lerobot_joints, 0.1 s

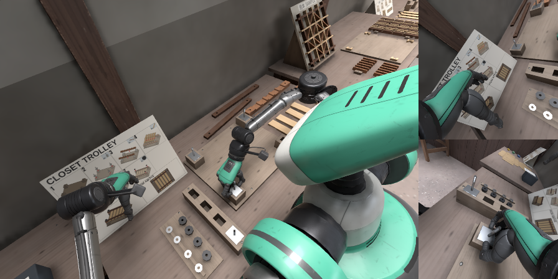R joints 111 34 -101 118 107 -47 -9, 356 60 59, -21 -2 -98, 2 100 -2, 20, tips 17 22 107, 18 70 108, 6 44 64, -10 42 56, -22 41 51. L joints -24 95 60 106 107 -72 -13, 509 351 219, 0 1 -100, -82 57 0, 96, tips 15 12 123, 21 -106 124, 4 -106 125, -13 -107 122, -28 -104 102. Torso joints 137. Base. Camera 106 337 758, 54 -41 -73, -69 -72 -10
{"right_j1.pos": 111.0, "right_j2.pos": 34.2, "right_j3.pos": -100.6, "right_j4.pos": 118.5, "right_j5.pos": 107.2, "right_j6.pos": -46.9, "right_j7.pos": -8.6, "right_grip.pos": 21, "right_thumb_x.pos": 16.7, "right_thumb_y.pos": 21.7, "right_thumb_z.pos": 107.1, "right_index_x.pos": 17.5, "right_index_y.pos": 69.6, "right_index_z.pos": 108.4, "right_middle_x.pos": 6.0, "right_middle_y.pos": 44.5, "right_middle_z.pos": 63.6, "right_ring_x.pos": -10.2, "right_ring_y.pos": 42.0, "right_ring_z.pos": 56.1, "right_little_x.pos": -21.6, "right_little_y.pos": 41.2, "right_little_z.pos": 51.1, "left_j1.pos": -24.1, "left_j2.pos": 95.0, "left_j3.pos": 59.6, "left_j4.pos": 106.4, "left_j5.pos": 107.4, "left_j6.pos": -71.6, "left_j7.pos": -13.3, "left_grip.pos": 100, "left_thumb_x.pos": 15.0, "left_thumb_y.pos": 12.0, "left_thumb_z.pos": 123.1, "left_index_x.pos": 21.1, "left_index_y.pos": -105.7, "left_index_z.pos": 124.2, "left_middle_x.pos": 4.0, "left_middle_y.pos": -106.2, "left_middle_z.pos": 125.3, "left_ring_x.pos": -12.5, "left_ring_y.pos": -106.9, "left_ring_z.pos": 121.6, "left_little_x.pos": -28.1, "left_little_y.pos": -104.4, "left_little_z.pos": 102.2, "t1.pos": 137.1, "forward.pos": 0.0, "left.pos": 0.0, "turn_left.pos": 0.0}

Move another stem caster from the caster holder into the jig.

{"right_j1.pos": 110.9, "right_j2.pos": 34.1, "right_j3.pos": -100.6, "right_j4.pos": 118.4, "right_j5.pos": 107.1, "right_j6.pos": -46.8, "right_j7.pos": -8.6, "right_grip.pos": 5, "right_thumb_x.pos": 17.2, "right_thumb_y.pos": 26.7, "right_thumb_z.pos": 105.1, "right_index_x.pos": 18.1, "right_index_y.pos": 63.6, "right_index_z.pos": 105.9, "right_middle_x.pos": 6.0, "right_middle_y.pos": 45.0, "right_middle_z.pos": 62.6, "right_ring_x.pos": -10.4, "right_ring_y.pos": 42.2, "right_ring_z.pos": 55.9, "right_little_x.pos": -21.4, "right_little_y.pos": 41.7, "right_little_z.pos": 51.1, "left_j1.pos": -24.1, "left_j2.pos": 95.0, "left_j3.pos": 59.6, "left_j4.pos": 106.4, "left_j5.pos": 107.4, "left_j6.pos": -71.6, "left_j7.pos": -13.3, "left_grip.pos": 100, "left_thumb_x.pos": 15.0, "left_thumb_y.pos": 12.0, "left_thumb_z.pos": 123.1, "left_index_x.pos": 21.1, "left_index_y.pos": -105.7, "left_index_z.pos": 124.2, "left_middle_x.pos": 4.0, "left_middle_y.pos": -106.2, "left_middle_z.pos": 125.3, "left_ring_x.pos": -12.5, "left_ring_y.pos": -106.9, "left_ring_z.pos": 121.5, "left_little_x.pos": -28.1, "left_little_y.pos": -104.4, "left_little_z.pos": 102.2, "t1.pos": 137.1, "forward.pos": 0.1, "left.pos": 0.2, "turn_left.pos": 0.0}
